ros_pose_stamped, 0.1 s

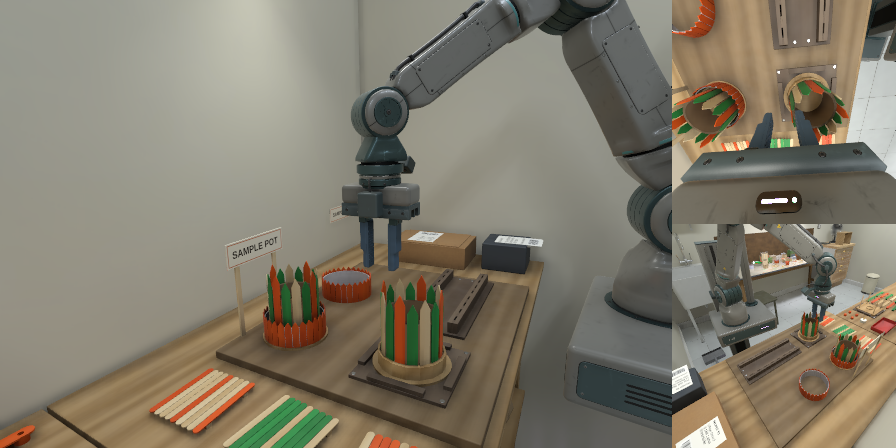R 422 302 174, 0 0 -100, -99 -12 0, 32. Camera 110 801 363, 61 -76 -21, -78 -62 -4
pose: {position: {x: 0.4223, y: 0.3017, z: 0.1744}, orientation: {x: -0.749, y: 0.663, z: -0.001, w: 0.000}}
gripper: {position: 0.0316}

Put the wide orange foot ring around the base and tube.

pose: {position: {x: 0.4557, y: 0.2682, z: 0.1672}, orientation: {x: -0.748, y: 0.663, z: -0.001, w: 0.000}}
gripper: {position: 0.0716}
